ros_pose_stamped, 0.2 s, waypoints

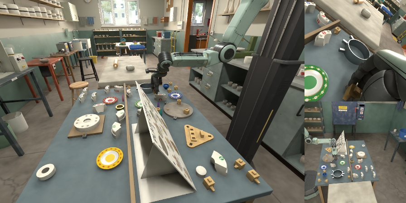R 600 -62 112, 1 0 -100, 14 -99 0, 21, tips 19 37 148, 31 77 150, 8 76 150, -13 51 68. Base. Camera 680 804 501, -6 -87 -48, -100 7 -1
pose: {position: {x: 0.5996, y: -0.0618, z: 0.1119}, orientation: {x: -0.997, y: -0.073, z: -0.003, w: 0.000}}
gripper: {position: 0.0209}
thumb: {thumb_x: 0.0192, thumb_y: 0.0367, thumb_z: 0.1484}
index: {index_x: 0.0305, index_y: 0.0770, index_z: 0.1498}
middle: {middle_x: 0.0082, middle_y: 0.0764, middle_z: 0.1498}
ring: {ring_x: -0.0135, ring_y: 0.0514, ring_z: 0.0676}
base: {forward: 0.0000, left: 0.0000, turn_left: 0.000}

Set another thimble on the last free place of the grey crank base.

pose: {position: {x: 0.5994, y: -0.0629, z: 0.1116}, orientation: {x: -0.997, y: -0.073, z: -0.003, w: 0.001}}
gripper: {position: 0.0063}
thumb: {thumb_x: 0.0196, thumb_y: 0.0519, thumb_z: 0.1443}
index: {index_x: 0.0295, index_y: 0.0698, index_z: 0.1479}
middle: {middle_x: 0.0073, middle_y: 0.0687, middle_z: 0.1472}
ring: {ring_x: -0.0134, ring_y: 0.0506, ring_z: 0.0682}
base: {forward: -0.0109, left: -0.0006, turn_left: 0.116}
